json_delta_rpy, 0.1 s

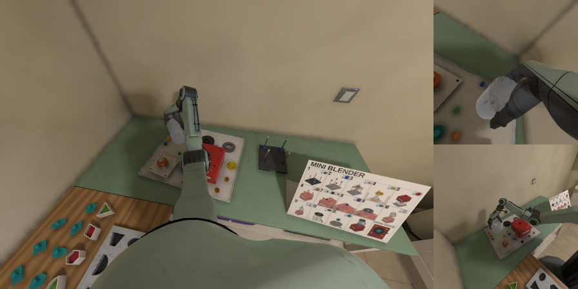R 810 -137 174, 0 0 -100, 83 56 0, 107, tips 20 -7 149, 31 123 150, 8 115 150, -14 51 69. Base. Head -29 49. Camera 98 -37 773, 57 -31 -76, -48 -88 0

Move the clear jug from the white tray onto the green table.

{"arm": {"grip": 0.80}}
